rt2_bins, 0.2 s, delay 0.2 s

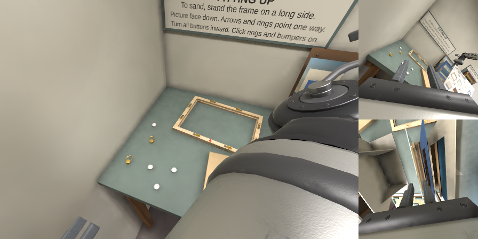R -31 -697 261, -9 24 -97, 38 -89 -26, 23. L 283 18 151, 36 -93 0, -78 -30 55, 49. Base. Head -47 46. Camera 95 -59 538, 47 -51 -72, -73 -68 0

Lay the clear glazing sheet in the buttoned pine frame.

0 128 129 124 128 128 128 201 128 128 128 128 128 128 142 128 128 128 128 128
